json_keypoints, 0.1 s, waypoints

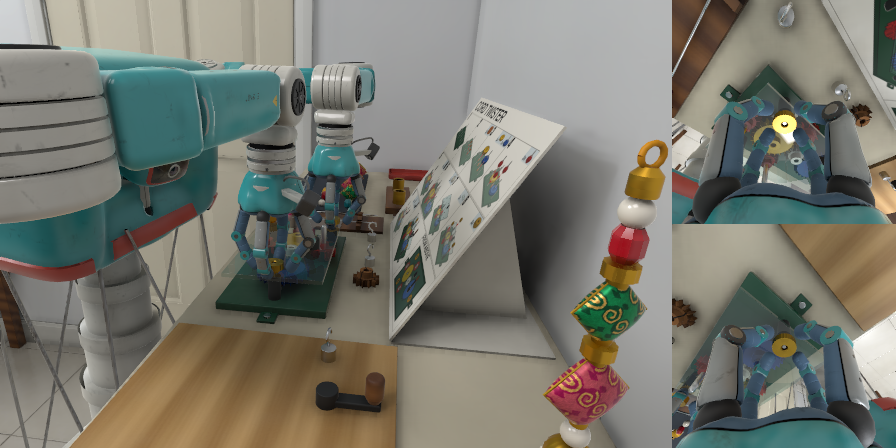R 378 -114 65, 0 0 -100, -100 -10 0, 34, tips 0 -24 123, 24 0 123, 0 24 123, -24 0 123. L 403 85 67, 0 0 -100, 99 17 0, 35, tips 0 24 123, 24 0 123, 0 -24 123, -24 0 123. Base. Camera 595 -604 314, -24 91 -34, 96 27 3
{"right": {"points": [378.5, -113.8, 184.7, 404.7, -111.2, 64.6, 351.2, -116.5, 64.8], "thumb": [0.0, -23.7, 122.9], "index": [24.1, 0.0, 123.0], "middle": [0.0, 23.5, 122.9], "ring": [-24.0, 0.0, 123.1]}, "left": {"points": [402.9, 85.0, 186.8, 429.6, 89.6, 66.7, 375.8, 80.4, 66.8], "thumb": [0.0, 23.9, 123.2], "index": [24.0, 0.0, 122.8], "middle": [0.0, -24.1, 123.2], "ring": [-24.2, 0.0, 122.9]}, "base": [0.0, 0.0, 0.000]}

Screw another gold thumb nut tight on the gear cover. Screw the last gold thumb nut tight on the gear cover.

{"right": {"points": [378.5, -115.4, 185.4, 398.4, -100.5, 65.4, 358.1, -128.8, 65.3], "thumb": [0.0, -19.7, 122.9], "index": [20.1, 0.0, 123.0], "middle": [0.0, 19.5, 122.9], "ring": [-20.0, 0.0, 123.1]}, "left": {"points": [402.8, 83.0, 186.9, 422.2, 99.7, 67.1, 383.5, 68.1, 66.8], "thumb": [0.0, 19.9, 123.1], "index": [21.0, 0.0, 122.8], "middle": [0.0, -20.1, 123.2], "ring": [-20.2, 0.0, 122.9]}, "base": [-0.3, 0.0, 0.000]}
